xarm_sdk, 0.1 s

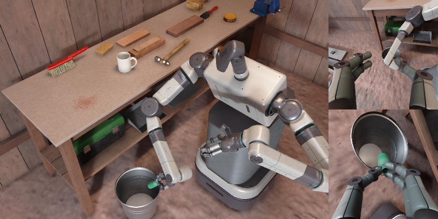R 569 -177 358, 18 -59 -79, -44 -77 47, 2, tips 0 -8 145, 12 11 146, -12 9 146. L 538 83 874, 32 -75 -58, -95 -26 -19, 51, tips 0 35 146, 12 -34 146, -12 -34 147. Camera 1249 545 1890, -51 -51 -69, -70 71 -1
right.set_servo_cartesian([568.7, -177.3, 357.8, 149.5, -23.5, -16.8])
right.set_gripper_position(10)
right.move_thumb(0.0, -8.5, 144.8)
right.move_index(11.5, 11.0, 145.7)
right.move_middle(-11.5, 9.4, 145.8)
left.set_servo_cartesian([537.8, 82.8, 873.8, -162.1, -52.7, -88.9])
left.set_gripper_position(346)
left.move_thumb(0.0, 34.8, 145.5)
left.move_index(11.5, -33.6, 146.4)
left.move_middle(-11.5, -33.6, 146.5)

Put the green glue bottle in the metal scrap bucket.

right.set_servo_cartesian([572.0, -188.0, 343.4, 150.5, -23.0, -17.2])
right.set_gripper_position(0)
right.move_thumb(0.0, 16.9, 130.5)
right.move_index(11.5, -12.6, 133.0)
right.move_middle(-11.5, -11.7, 134.7)
left.set_servo_cartesian([538.0, 82.7, 872.9, -162.1, -52.7, -88.8])
left.set_gripper_position(349)
left.move_thumb(0.0, 34.5, 145.5)
left.move_index(11.5, -33.3, 146.4)
left.move_middle(-11.5, -34.6, 146.5)
